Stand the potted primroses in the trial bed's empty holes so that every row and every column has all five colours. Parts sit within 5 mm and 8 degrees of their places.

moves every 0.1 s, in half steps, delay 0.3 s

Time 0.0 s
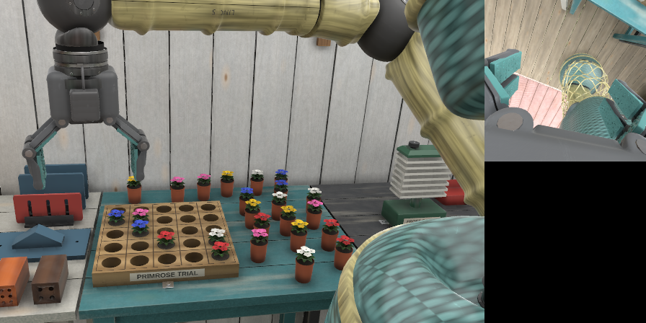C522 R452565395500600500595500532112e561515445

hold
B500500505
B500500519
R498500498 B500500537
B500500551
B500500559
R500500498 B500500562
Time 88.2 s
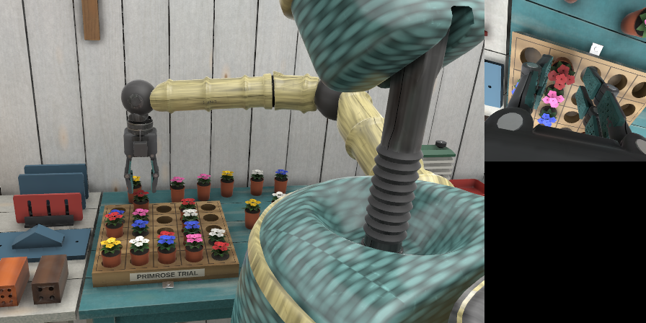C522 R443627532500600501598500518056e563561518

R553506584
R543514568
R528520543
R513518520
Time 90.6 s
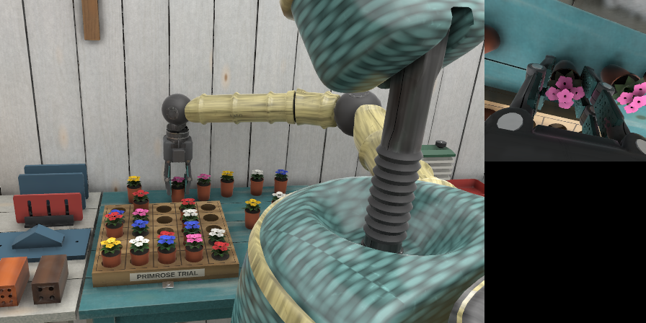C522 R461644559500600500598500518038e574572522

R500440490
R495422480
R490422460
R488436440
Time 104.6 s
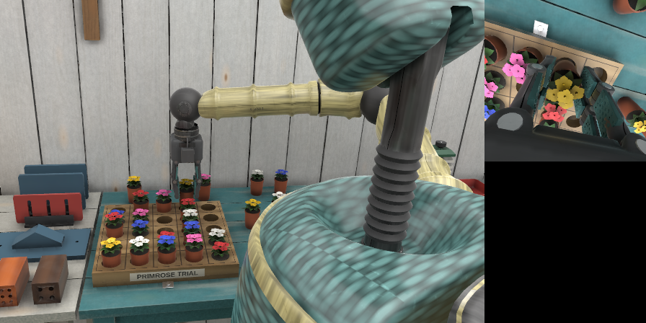C522 R470635533500600500598500518038e589565520

R500516498
R498508500
hold
R500500498
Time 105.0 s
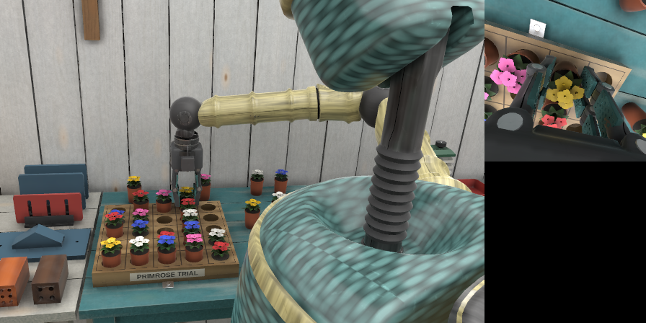C522 R470640533500600500598500518038e588567521

hold
hold
R500500500500500500508
hold
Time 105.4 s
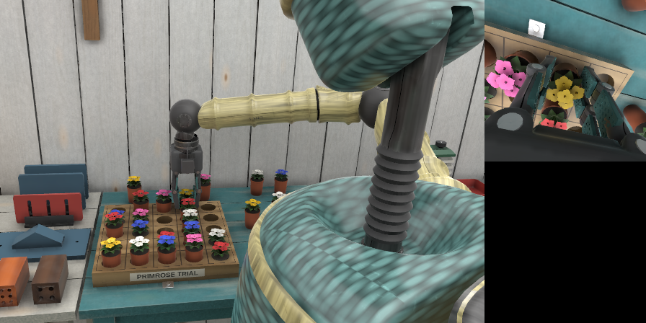C522 R470641533500600500598500518038e588567521

hold
R498500498
R498496498
R500478500
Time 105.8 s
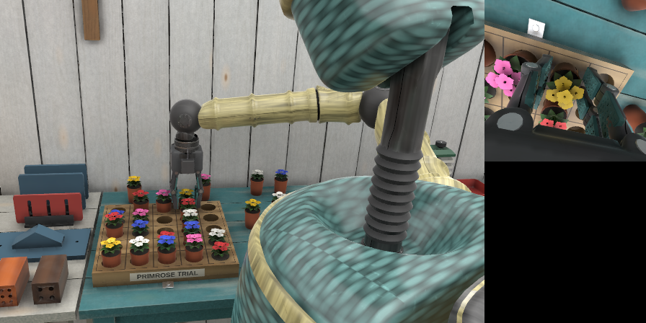C522 R470641533500600500598500518046e588567521

R500458500
R502438500e506478494
R510430506500500500510e512478494
R535450525e534488495
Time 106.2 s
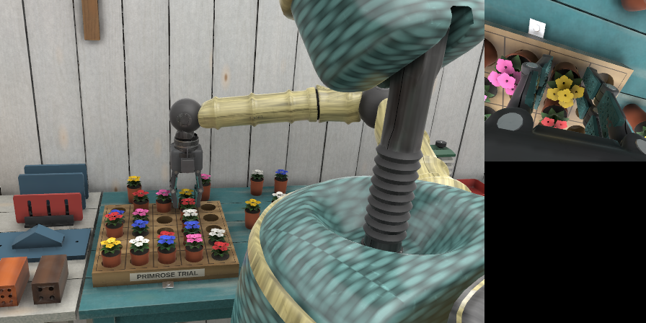C522 R470638533500600500598500518046e589565520

R564476544e556502496
R582494557e570512495
R586498563
R586498561
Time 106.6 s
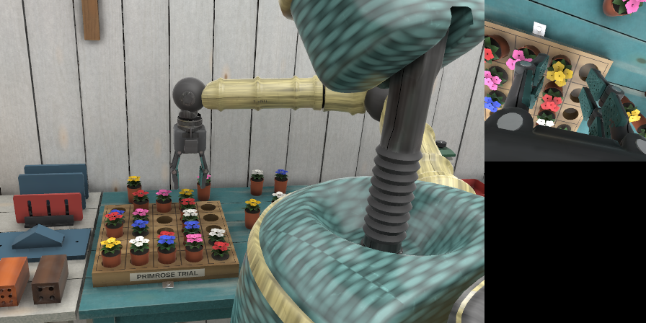C522 R475626537500600500598500518056e596563519

R586498561
R588500561
R588500563502500498500
R586498563
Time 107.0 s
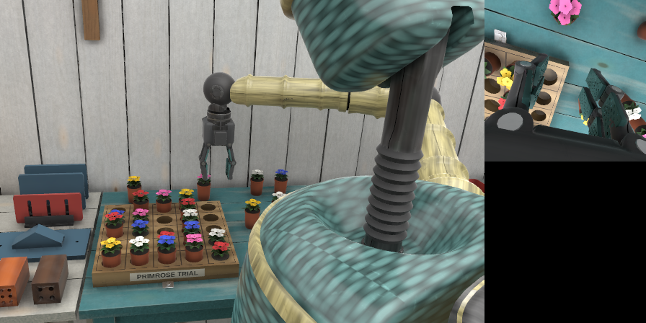C522 R494625550499600500598501518056e612565517

R584498561e550518488
R586498561e551520486
R586500561e546516486
R584502559
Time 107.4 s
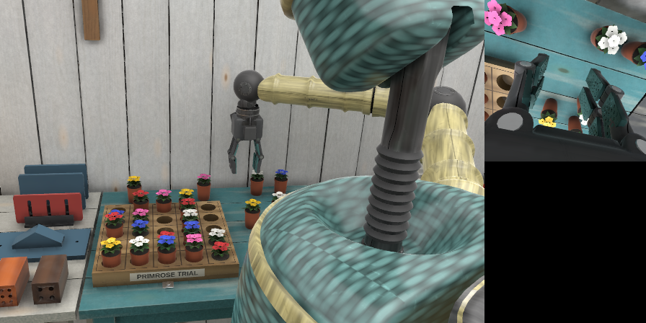C522 R514625564500600500598500518056e624569514

R576508553500498500500
R554516538
R529520521
R508512508
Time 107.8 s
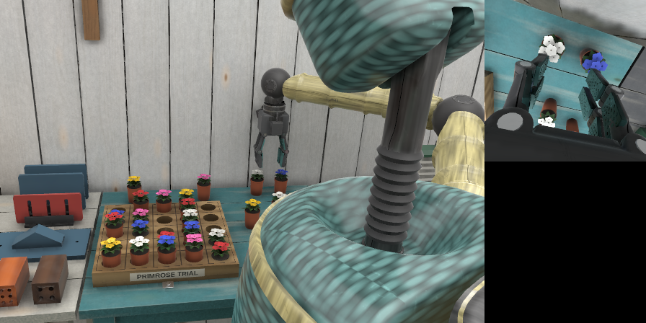C522 R533626578500600500598500518056e634572511

R500502500
hold
hold
R498524498
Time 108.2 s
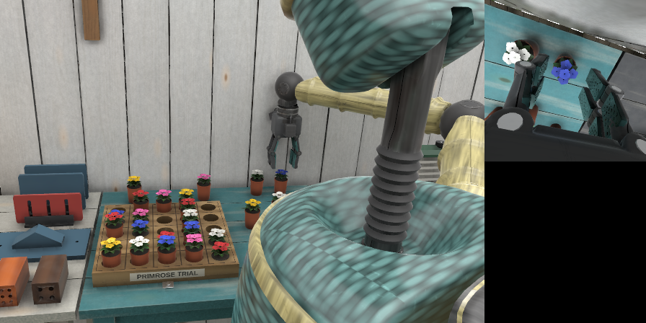C522 R539629582500600500598501519056e635573511

R498548496
R500560498
R500556500500500500490
R500538498
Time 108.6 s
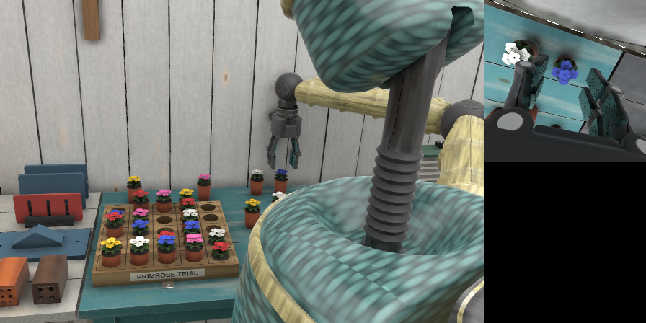C522 R539635582500600500598500519056e636575511

R498518498
R498504498
hold
R500498498502500500490
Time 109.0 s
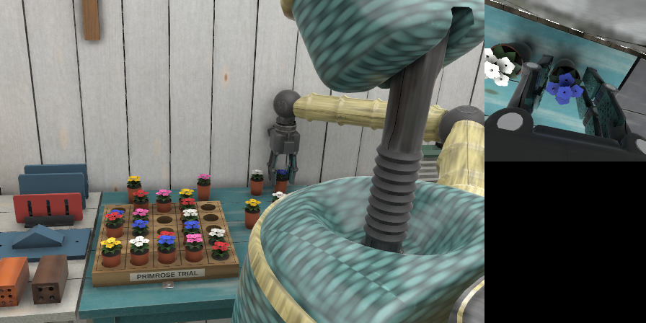C522 R539644582500600500598500519046e636577511

hold
hold
hold
R498494500
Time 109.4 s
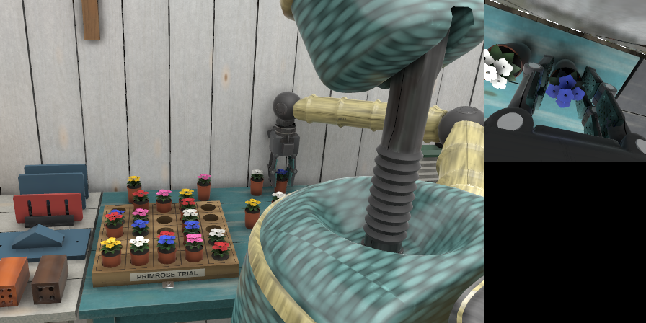C522 R539644582500600500598500519039e636577511

R500476500
R498454498
R494424492
R485402487e494476498
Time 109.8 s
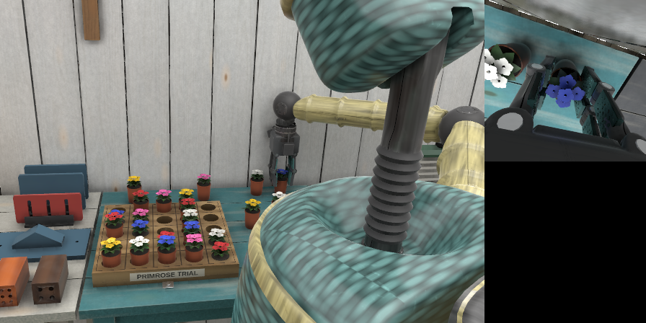C522 R539642582500600501598500519038e636577511

R467406469
R444426452
R428450439
R419470431
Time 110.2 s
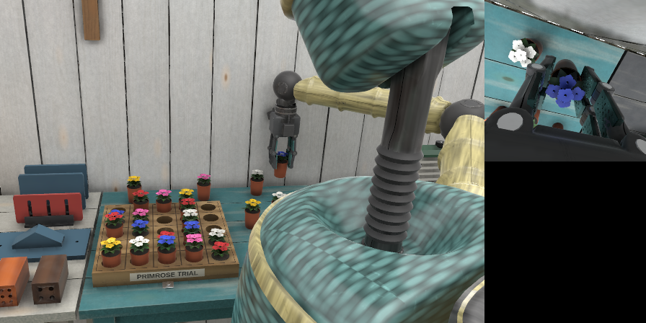C522 R535624579500600501598500519038e634571511

R417484429
R415494427498502500500
R415500427
R415500427e449490514
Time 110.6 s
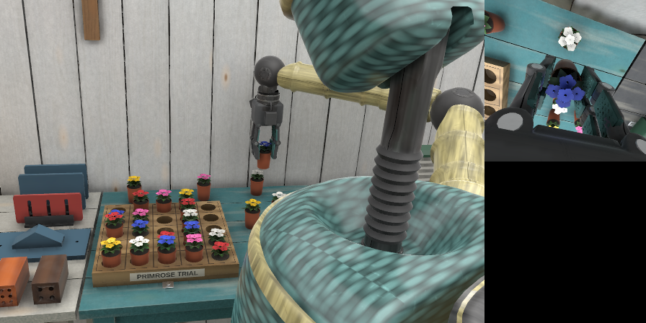C522 R519616565500600501598500519038e627565513

R417504427e447494514
R417512427
R421522433
R430530441
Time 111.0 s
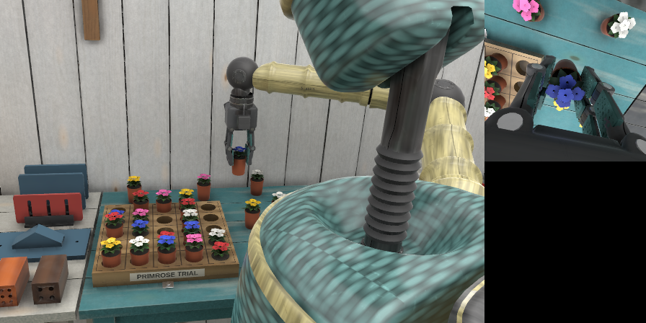C522 R500616549500600500598500518038e615562516

R454534460
R479532481
R496520494
hold
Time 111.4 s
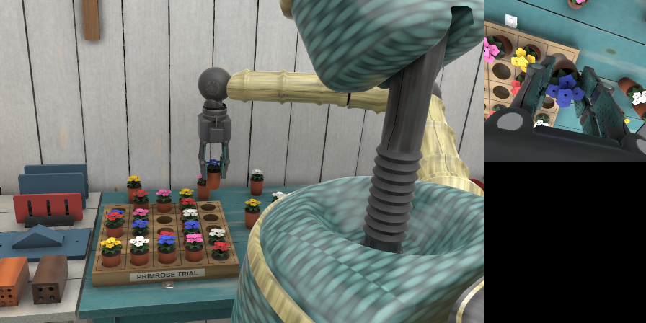C522 R486623536501600500598499518038e604561518

hold
hold
R500522500
R500544500
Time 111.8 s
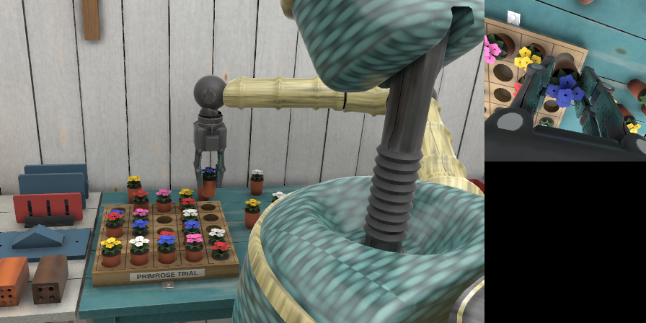C522 R485625536500600500598500518038e603562518

R500548500
R498536500
R498526498
R500524498
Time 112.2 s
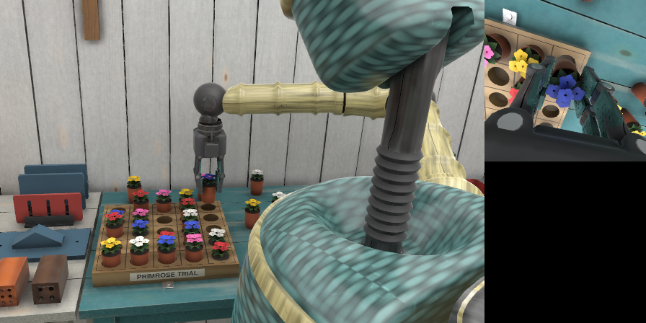C522 R485633536500600500598500518038e603565519

R500524498
R500524498
R500516498
R500508500
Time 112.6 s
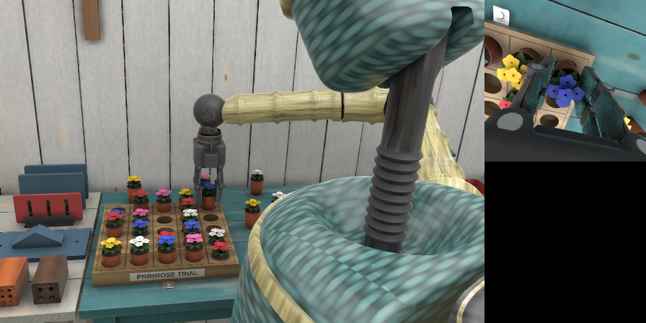C522 R485638536500600500598500518038e603567519

R500502500
hold
hold
R500502500500502500508
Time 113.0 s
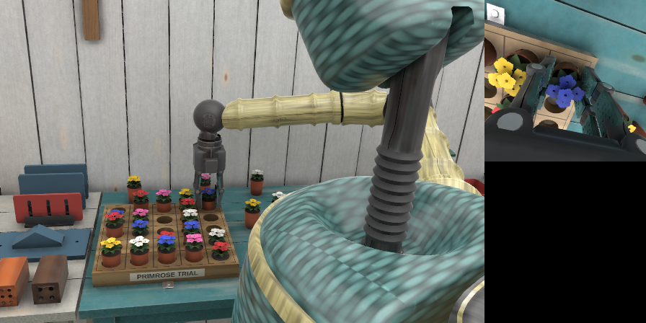C522 R485641536500600500598500518038e603568519

hold
hold
hold
R500488498e500502500
R498472498e504494498
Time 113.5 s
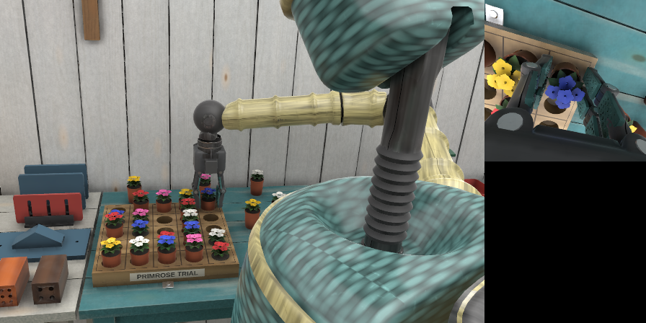C522 R485641536500600500599500517047e603568520

R500450500e504484496
R502428504e506476494
R517430519500498500510
R536452545
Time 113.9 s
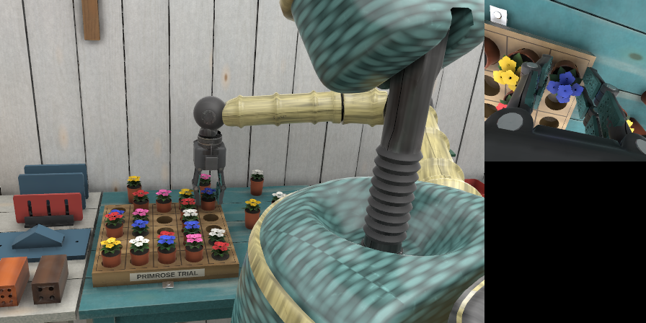C522 R485635536500600500599500517047e603566519

R553476566
R561492576
R563496580
R563498578
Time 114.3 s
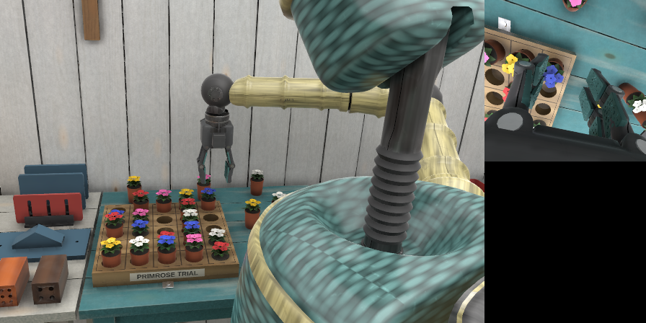C522 R492624545500600500598500518057e609564517

R563500578
R561500578
R559504576e522516497
R557512572502498498500e518520499
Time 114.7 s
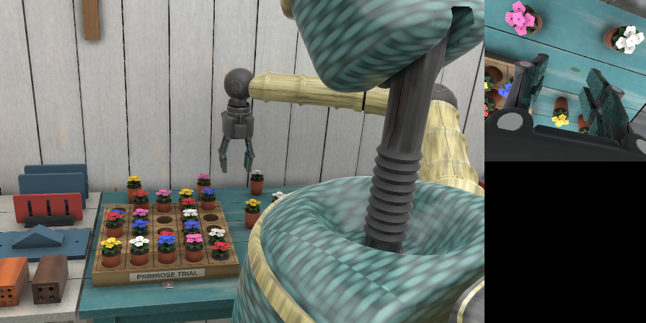C522 R506624562500600499598501518057e617566516

R546520556
R525526531
R508520512
hold
